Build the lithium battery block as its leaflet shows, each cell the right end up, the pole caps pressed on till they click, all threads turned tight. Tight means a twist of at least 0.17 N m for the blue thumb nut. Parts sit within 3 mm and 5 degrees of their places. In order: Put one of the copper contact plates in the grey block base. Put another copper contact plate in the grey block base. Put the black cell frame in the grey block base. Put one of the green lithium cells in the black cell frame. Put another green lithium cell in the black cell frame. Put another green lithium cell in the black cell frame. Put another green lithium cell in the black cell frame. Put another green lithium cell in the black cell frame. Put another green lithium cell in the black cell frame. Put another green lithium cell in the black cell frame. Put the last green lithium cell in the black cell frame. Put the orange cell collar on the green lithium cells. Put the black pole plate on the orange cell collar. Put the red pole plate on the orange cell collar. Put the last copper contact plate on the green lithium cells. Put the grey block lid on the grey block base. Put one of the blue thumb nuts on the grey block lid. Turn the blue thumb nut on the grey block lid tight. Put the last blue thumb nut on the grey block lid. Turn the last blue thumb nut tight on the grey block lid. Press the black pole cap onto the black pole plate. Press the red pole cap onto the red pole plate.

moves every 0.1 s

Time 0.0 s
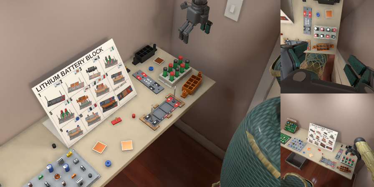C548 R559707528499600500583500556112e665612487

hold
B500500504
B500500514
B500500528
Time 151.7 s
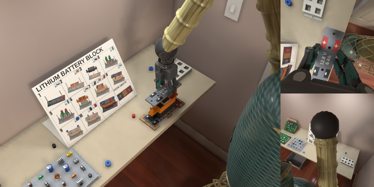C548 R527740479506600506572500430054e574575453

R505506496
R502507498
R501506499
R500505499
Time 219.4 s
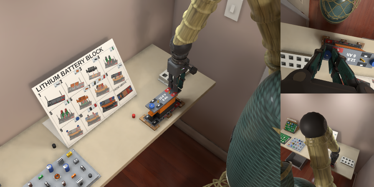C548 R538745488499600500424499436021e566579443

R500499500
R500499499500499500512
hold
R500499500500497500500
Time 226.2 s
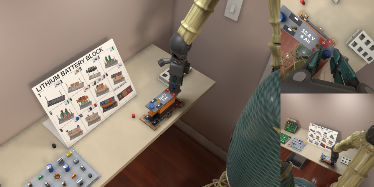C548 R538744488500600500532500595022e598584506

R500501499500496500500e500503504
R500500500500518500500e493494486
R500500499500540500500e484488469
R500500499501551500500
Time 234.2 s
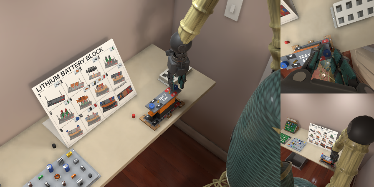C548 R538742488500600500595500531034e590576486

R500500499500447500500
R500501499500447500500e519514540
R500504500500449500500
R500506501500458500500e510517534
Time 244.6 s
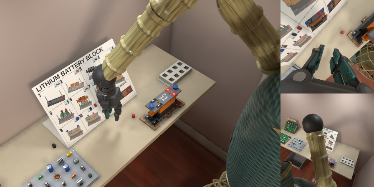C548 R468745446506600506597496476030e543596445

R453507473499480499500e473528513
R453508474500480498500e472531508
R454508473500480498500e472535512
R454508472499480498500e472537510
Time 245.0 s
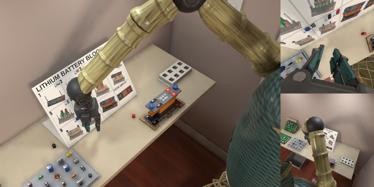C548 R450747436507599508600492503030e531610449

R454508473499479498500e471541510
R454508473499479498500e472544508
R454508473499480498500e473547501
R455507474499481498500e474550500
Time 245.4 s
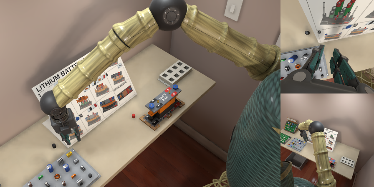C548 R430750424509599509594489533030e518630452

R459507476499482499500e476548495
R465506483499484499500e482540490
R473505491500486499500e487532489
R480504502500487499500
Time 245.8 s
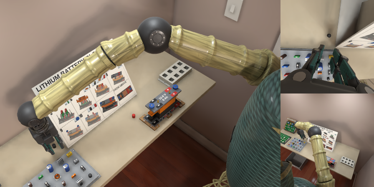C548 R414753415510599510582486556030e510648448

R485506512500488499500
R488508521499488499500
R491511525499489499500
R495516521500492499500
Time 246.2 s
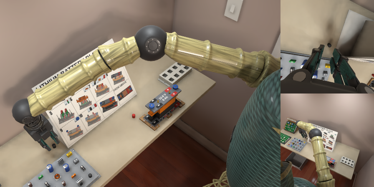C548 R407756423510599511569485571030e508656451

R498519512500495500500
R499515505
R500508502
hold
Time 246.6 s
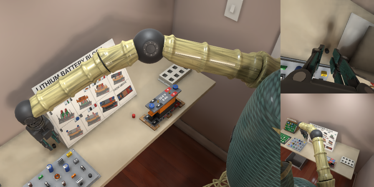C548 R406762426510599512565485574030e507660452

hold
hold
hold
R500500500
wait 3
R501507501
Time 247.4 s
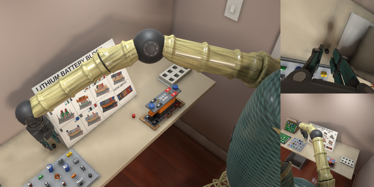C548 R406763426510599512565485574030e507660452

R502514502
R502516501500500499500
R500512500e498511502
R500508500
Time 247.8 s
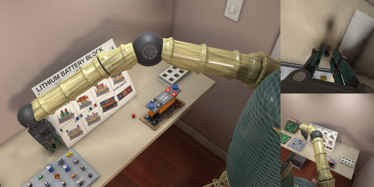C548 R407769426511599512565484574030e506664452

R500505500
hold
hold
R500501500500500500471
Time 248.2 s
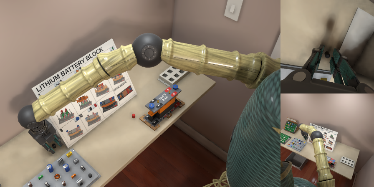C548 R407770426511599512565484574029e506665453

hold
hold
hold
R500500500
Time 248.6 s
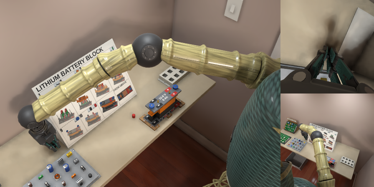C548 R407770427511599512565484574010e506665452

R501489499
R502477498
R509469493500500501500
R517469487
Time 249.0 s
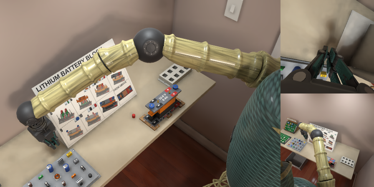C548 R407764426510599512565484574009e507657453

R524475482499500500500e512464505
R530483479498501500500e514465507
R537488485498501501500e516462510
R541488494e519461514
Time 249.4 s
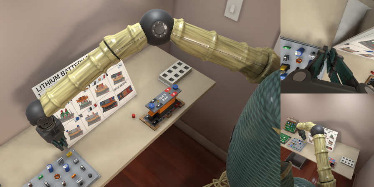C548 R419755418509599511566486574009e513641455

R542488505498501500500
R542489516498501500500
R543489523498501500500
R545488525498501501500e528466530
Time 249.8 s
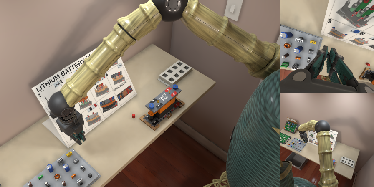C548 R439749424506599508567490573009e523624465

R546488525e529469530
R546488525499501500500e531470528
R545489525498501500500e532472527
R545489526498501500500e533473526
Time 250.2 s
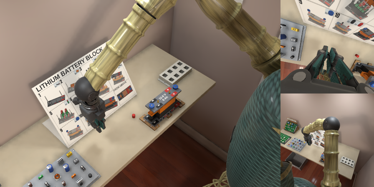C548 R458744435504600506568493573009e537611477

R545488526499501500500e534475525
R545488526499501501500e536476525
R546488526499501501500e538477525
R546488526498501500500
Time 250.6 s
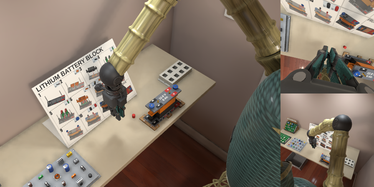C548 R478739446502600504569496572009e552600488

R545489525498501500500
R544489525
R543489524499501500500e542485522
R541490523499501501500e541488523
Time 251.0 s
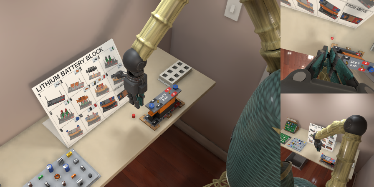C548 R496734457501600501570499571009e570592497

R535494520e534491519
R528499516
R518509510500500499500
R510515506
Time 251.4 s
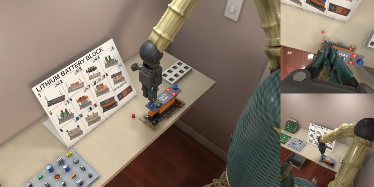C548 R508734464500600500571500571009e581589504

R504514503
R502508501
R501503499500500501500
R500500499
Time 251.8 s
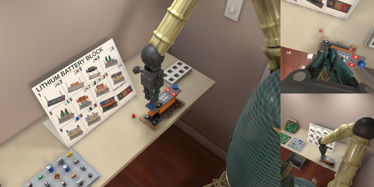C548 R510739465500600500571500571009e579590503

hold
hold
hold
hold
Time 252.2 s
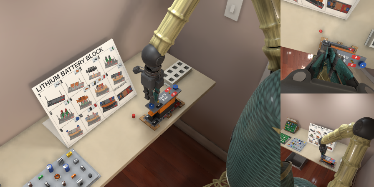C548 R510739465500600500571500571009e579590503

R509501502
R517503505
R518504506e510499506
R514504504e506501506
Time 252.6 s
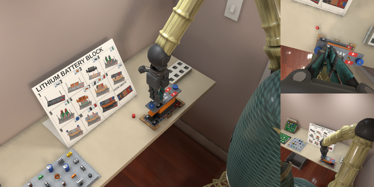C548 R515740467499600500571500571009e582589504

R507506502e500501501
R502507500500501499500e495502498
R500506500e494502498
R500504500
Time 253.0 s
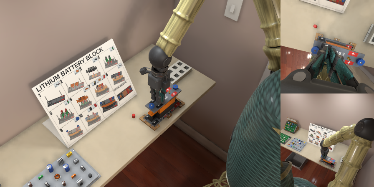C548 R517742468500600500571500570009e581589504

R500503500
hold
hold
hold
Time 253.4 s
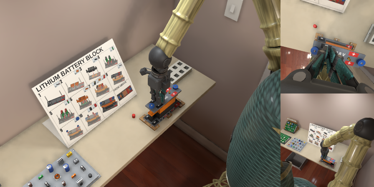C548 R517743468500600500571500570009e580590504

R500504500
R500508500
R500508500
R500506499
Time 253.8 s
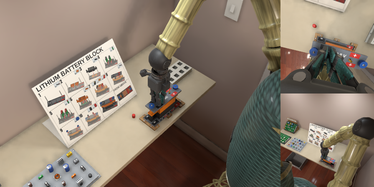C548 R517745468500600500571500570009e578590503

hold
hold
R499504500
hold
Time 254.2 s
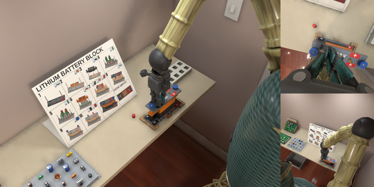C548 R517745468500600500571500570009e577590502

hold
R500501500
R500498500
hold
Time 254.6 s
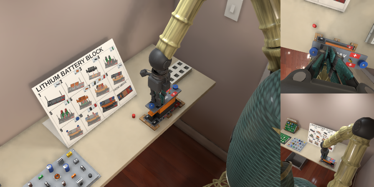C548 R517745468500600500571500570009e578590503

hold
R499498499
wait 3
R500500500
hold
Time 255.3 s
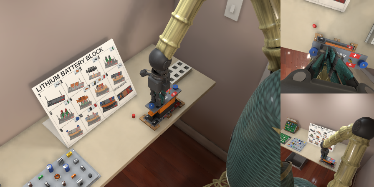C548 R517745468500600500571500570009e578590502

hold
hold
R500500499500500500513
hold
hold
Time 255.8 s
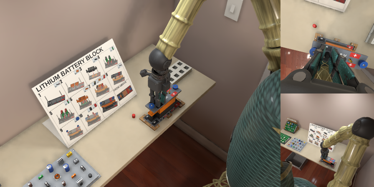C548 R517745468500600500571500570023e578590502

hold
R500495500
R500484500
R498474500500498500500
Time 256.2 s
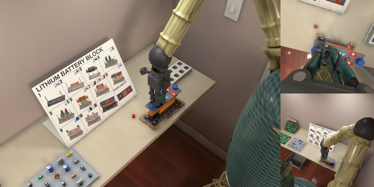C548 R517741468500600500571500570022e580589503

R492470499500494500500e522498513
R485475499501490500503e512503514
R478491499501487499503e494510511
R472507499501483499500
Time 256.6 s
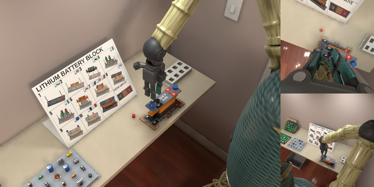C548 R510733467500600501559499581025e585590508

R467518499501480499500
R466525499501479499500
R467532499501479499500e459530506
R470538499501481500503e459532505
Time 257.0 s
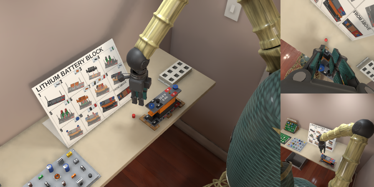C548 R497743467501600503534497594025e569601510

R479542499500486500500e463529500
R487540499500491501500e469524497
R494532499500495501500e477517496
R498523500e485511496
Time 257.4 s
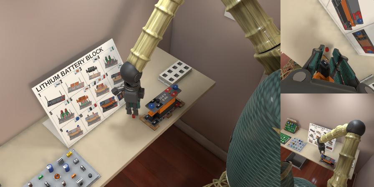C548 R490760467501600503519497598028e555612510

R500514500e492506497
R501507499e496502498
Re498500499
hold
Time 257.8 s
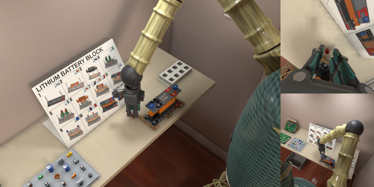C548 R490763466501600503520497598028e553613509

hold
hold
hold
R500506500499500501500
R500513500497500501500
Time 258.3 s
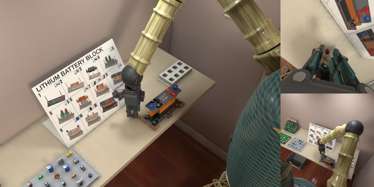C548 R491765466500600502520498598028e553614509

R500515501
R499513501
R500509499e496507502
R500504499e499505503
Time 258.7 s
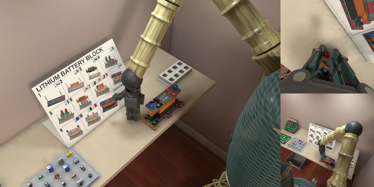C548 R490770467500600501520499598028e550618510

Re500501501
R500501500
R500501499500500500472
hold
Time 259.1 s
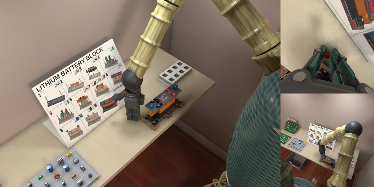C548 R490770467500600500520499598014e550618511

hold
hold
R500494500
R500483499
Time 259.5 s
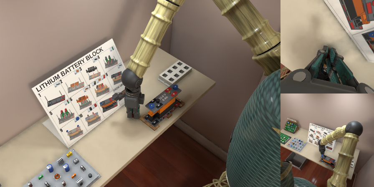C548 R490769467500600500520500598009e550618511

R501470500
R502459500500501500500e527481508
R505453501500503500500e533478510
R512452504500506499500e537475507
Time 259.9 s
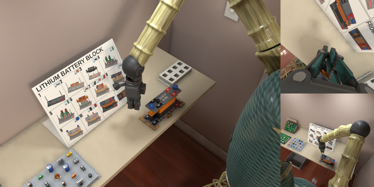C548 R492751467499600501523500597009e561609513

R521458507500511499500e539474505
R529467509500515500500
R534476511500518500500
R536483512500519499500
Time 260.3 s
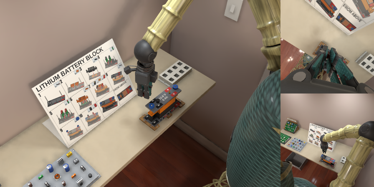C548 R505738472499600500544500590009e578598514

R535487511500518499500
R534488510500518499500e534484499
R531491510500516499500
R526496509500514499500
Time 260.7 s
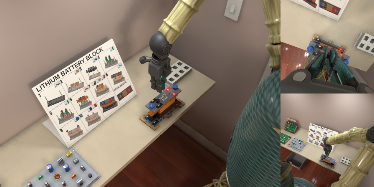C548 R519733476500600500565500576009e593591514

R519504506500510499500
R511512503500506499500
R505514502500503500500
R502510501
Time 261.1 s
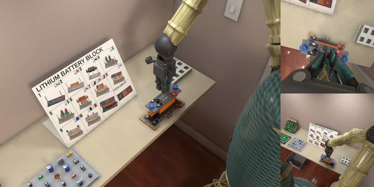C548 R523738478500600500571500570009e594589512

R501505500
hold
hold
hold
hold
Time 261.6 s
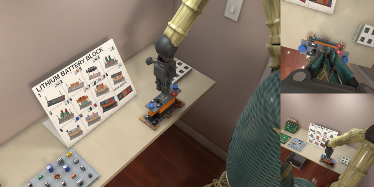C548 R523739478500600500571500570009e593589512

hold
R510501502501500500500e505499502
R518503506e511497503
R519504506
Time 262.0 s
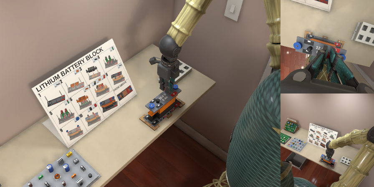C548 R528739480500600500571500570009e595589513

R515504505
R507505502
R502507500
R500507500
